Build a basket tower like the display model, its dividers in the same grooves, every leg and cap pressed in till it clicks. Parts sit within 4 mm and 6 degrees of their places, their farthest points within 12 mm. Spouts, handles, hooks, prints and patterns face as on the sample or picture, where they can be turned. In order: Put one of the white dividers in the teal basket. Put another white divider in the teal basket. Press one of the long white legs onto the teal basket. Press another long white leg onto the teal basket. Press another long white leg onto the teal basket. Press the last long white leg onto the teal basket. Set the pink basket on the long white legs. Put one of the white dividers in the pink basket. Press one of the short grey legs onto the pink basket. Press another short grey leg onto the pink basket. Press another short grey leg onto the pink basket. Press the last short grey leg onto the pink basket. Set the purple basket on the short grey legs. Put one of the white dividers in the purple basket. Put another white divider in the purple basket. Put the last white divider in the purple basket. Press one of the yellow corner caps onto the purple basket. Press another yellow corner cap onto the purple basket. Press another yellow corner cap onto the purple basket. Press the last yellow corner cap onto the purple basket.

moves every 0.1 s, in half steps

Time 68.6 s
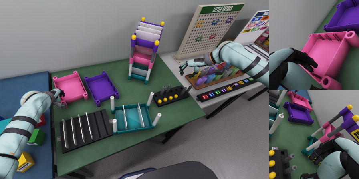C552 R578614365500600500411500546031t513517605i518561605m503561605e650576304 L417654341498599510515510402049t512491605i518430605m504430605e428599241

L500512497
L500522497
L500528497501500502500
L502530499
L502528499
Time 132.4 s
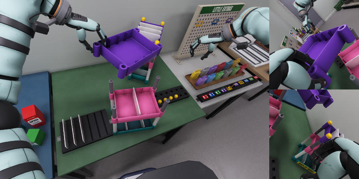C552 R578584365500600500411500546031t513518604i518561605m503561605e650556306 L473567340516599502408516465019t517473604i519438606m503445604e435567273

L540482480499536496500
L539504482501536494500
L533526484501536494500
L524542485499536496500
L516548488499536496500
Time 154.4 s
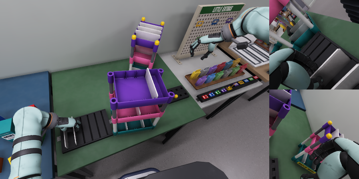C552 R578584365500600500411500546031t513518604i518561605m503561605e649549304 L441659304500600500408500462003t514466602i519450604m503450603e448608232

Lt502491496i499506498m501505497
Lt501490495m500505497
Li499506498
hold
hold
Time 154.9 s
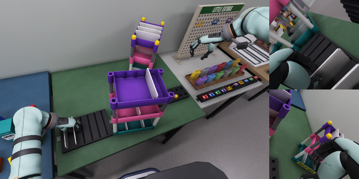C552 R578584365500600500411500546031t513518604i518561605m503561605e649549304 L441659304500600500407500462000t514464600i518452604m504452602e448608232

L500470500
L500442500e489492495
L500420497
L500404497
L500398497
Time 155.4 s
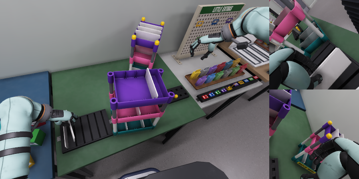C552 R578584365500600500411500546031t513518604i518561605m503561605e649549304 L441640304499600501408500462000t515463600i518452604m504452601e443605230

L502396499
L508396501500502497500e462462508
L518398504499504496500e465460516
L532402506499506496500e467456522
L544406510501508494500e473456527
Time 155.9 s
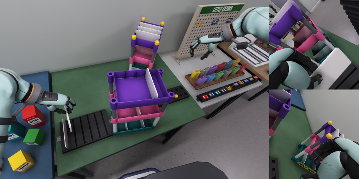C552 R577584365500600500411500546031t513518604i518561605m503561605e649549304 L446615305501600500407501464000t515463600i518452604m504452601e432594231

L552410514500508493500e480460534
L558414515500508493500e486462542
L563418516500510493500e491462546
L566422516500510493500e498464548
L570424518500508493500e505466554
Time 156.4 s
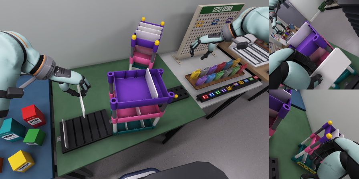C552 R577584365500600500411500546031t513518604i518561605m503561605e649549304 L464590310507600500404507473000t515463600i518452604m504452601e428583242

L573428518500508493500e510468557
L576432519501508494500e517468560
L579434519501510494500e523470562
L580438521500510493500e532472564
L583442521500508493500
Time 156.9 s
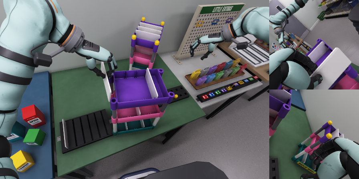C552 R578584365500600500411500546031t513518604i518561605m503561605e649549304 L485573317512599498402512482000t515463600i518452604m504453601e433574259

L587448521501508494500
L590460521501508494500
L588480522500508493500e559498553
L583500521500506493500e562514544
L561528515501504494500e549530523
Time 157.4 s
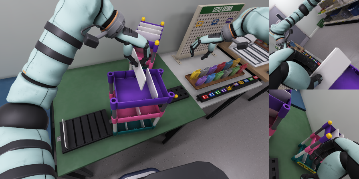C552 R578584365500600500411500546031t513518604i518561605m503561605e650549304 L509568324516599496402516489000t515463600i518452604m504453601e447570274

L536550508502504496500e534544502
L514550502e521540492
L500538497e510530490
L498520494
hold
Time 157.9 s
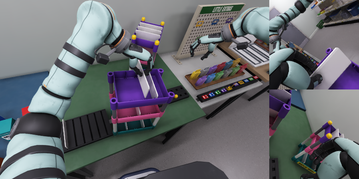C552 R578584365500600500411500546031t513518604i518561605m503561605e650549304 L512578324518598497402517490000t515463600i518452604m504453601e452579273

L499496498
hold
hold
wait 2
L496498495
hold
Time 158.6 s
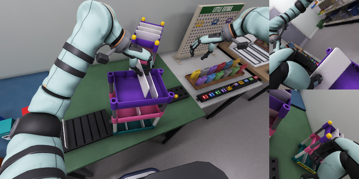C552 R578584365500600500411500546031t513518604i518561605m503561605e650549304 L512578324518598497402517490000t515463600i518452604m504453601e451579273

hold
hold
L498498497500506493500
L496500498499508486500
L496504498500506490500
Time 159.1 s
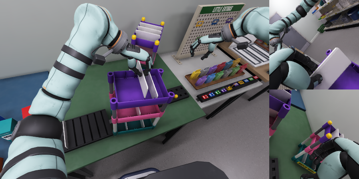C552 R578584365500600500411500546031t513518604i518561605m503561605e650549304 L512579324524597496403523494000t515463600i518452604m504453601e452580273

L498508497
L499512496
L499518496
L500522497
L499526498
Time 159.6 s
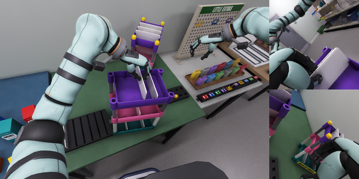C552 R578584365500600500411500546031t513518604i518561605m503561605e650549304 L512584324524597496403524494000t515463600i518452604m504453601e452583271

L499526498
L498524497
L498518497
L499512498
hold
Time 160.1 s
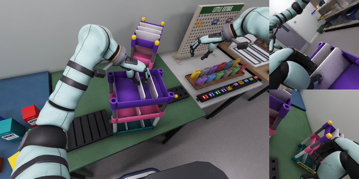C552 R578584365500600500411500546031t513518604i518561605m503561605e650549304 L512590324524597496403524494000t515463600i518451604m504453601e453587269

hold
hold
L499496496t500496498i500503499m500502499
L499494496t500501500i500501500m500501500
L498494497i500499500m500499500
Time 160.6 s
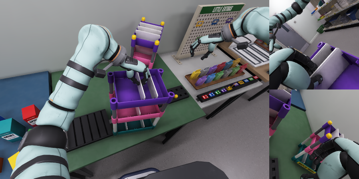C552 R578584365500600500411500546031t513518604i518561605m503561605e650549304 L512590324524597496403524494001t515465600i518451604m504452602e453587269

Lt500501500i500498500m500498500
Lt500502500i500498500m500497500
Li500498500m500497500
L499496498t500502500i500498500m500498500
L500490497t500504501i500498500m500499501e508500504
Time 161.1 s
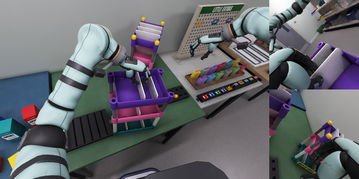C552 R578584365500600500411500546031t513518604i518561605m503561605e650549304 L512589324524597496403524494006t515467600i518448604m504449602e453587269

L499468496t499507503i500497501m500497502
L495446496500498500500t499508503i500497501m500496503
L479436491500496503500t499507503i500497501m500496502
L457442485501496504500t499505501
L429472478501494504500t499504501
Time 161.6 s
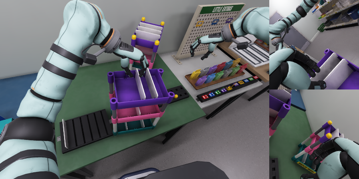C552 R578584365500600500411500546031t513518604i518561605m503561605e650549304 L505576322522598497403521492019t513476604i518444605m504444605e448579270

L409504470501492504500m500499501e449504453
L405530468501492504500
L407546471501492504500
L411554473500492507500
L416558473499492508500e473524440
